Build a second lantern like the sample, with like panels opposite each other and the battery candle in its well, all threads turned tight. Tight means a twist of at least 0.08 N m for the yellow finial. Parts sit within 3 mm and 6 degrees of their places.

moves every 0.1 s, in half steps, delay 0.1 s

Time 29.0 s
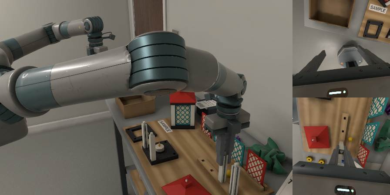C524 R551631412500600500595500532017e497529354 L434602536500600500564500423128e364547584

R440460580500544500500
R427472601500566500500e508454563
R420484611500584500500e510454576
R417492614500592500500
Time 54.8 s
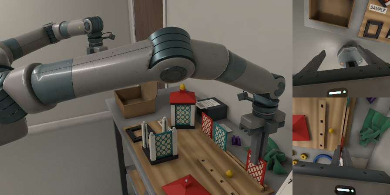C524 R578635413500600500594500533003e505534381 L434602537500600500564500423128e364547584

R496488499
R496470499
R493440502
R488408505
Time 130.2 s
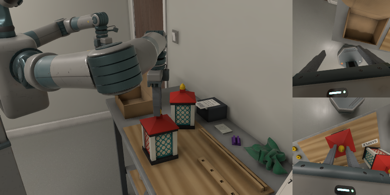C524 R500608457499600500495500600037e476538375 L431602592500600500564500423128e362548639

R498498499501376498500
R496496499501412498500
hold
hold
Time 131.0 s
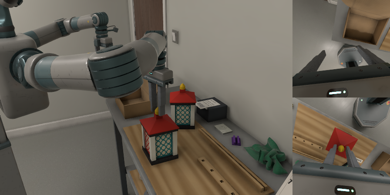C524 R500608457500600500441500581037e476539375 L431602592500600500564500423128e362548639

R496498499500500500477
hold
hold
hold
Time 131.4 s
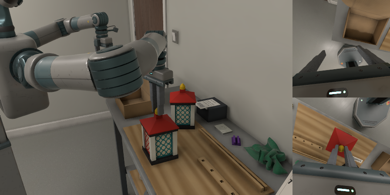C524 R500608457500600500441499581024e476539375 L431602592500600500564500423128e362548639

R496498499500502500500
R496498499500522500500
R496500499500550500500e503496505
R496500499500590500500
R498500499500622500500
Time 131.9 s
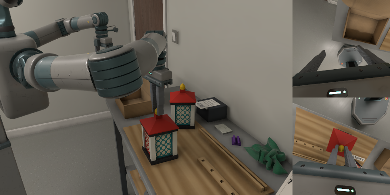C524 R500608457500600500458499591024e476539375 L431602592500600500564500423128e362548639

R498500499500642500500
R498500499500654500500e501482509
R496500499500658500500
R496500499500660500500
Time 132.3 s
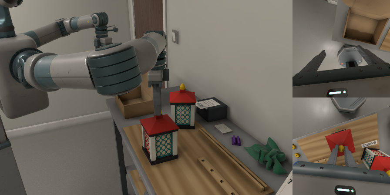C524 R500608457500600501532499595024e476538375 L431602592500600500564500423128e362548639

R496500499499660502500
R496500499499660502500
R496500499499660502500e500474508
R496502499500660500500
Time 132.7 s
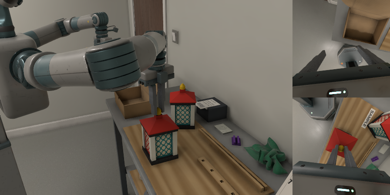C524 R500608457500600501592500540024e475535376 L431602592500600500564500423128e362548639

R496502499499660502500
R496502499499660502500
R496502499499662502500
R496502499499664502500e497466510
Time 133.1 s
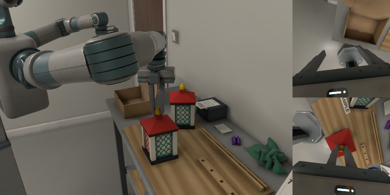C524 R501608457500600500591500459024e475531376 L431602592500600500564500423128e362548639

R496502499499666502500
R496502499500668500500
R496502499500668500500
R494502498500668500500
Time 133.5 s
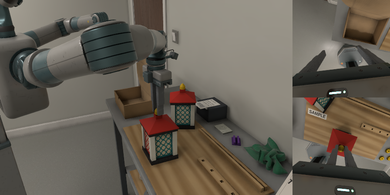C524 R501608457500600500528500404024e473525378 L431602592500600500564500423128e362548639

R494502498499668502500
R494502498499668502500
R496502499499662502500
R496502499500644500500
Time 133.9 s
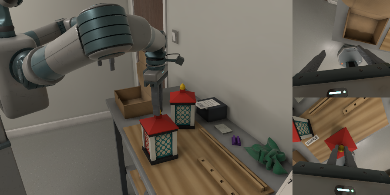C524 R501608457500600500444500417024e472517380 L431602592500600500564500423128e362548639

R496500499500616500500
R496500499500576500500e500478515
hold
hold
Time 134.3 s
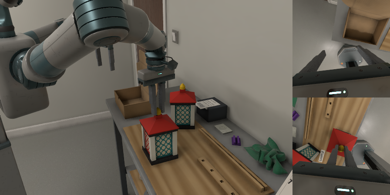C524 R501608457500600500411500454024e471512382 L431602592500600500564500423128e362548639

hold
hold
hold
R496500501500498500513
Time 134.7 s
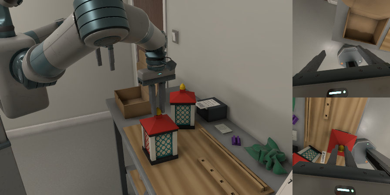C524 R501608457500600500410500457024e471512382 L431602592500600500564500423128e362547639

hold
hold
R496498499500500500500
R496498499500492500500
R496496499500468500500
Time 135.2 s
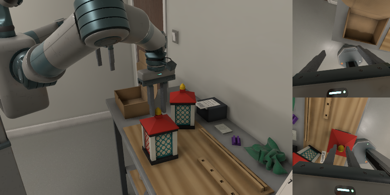C524 R500609457500600500410500456037e471513382 L431602592500600500564500423128e362548639

R497496501500436500500
R497494501500400500500
R497496501500376500500
R498496499500360500500
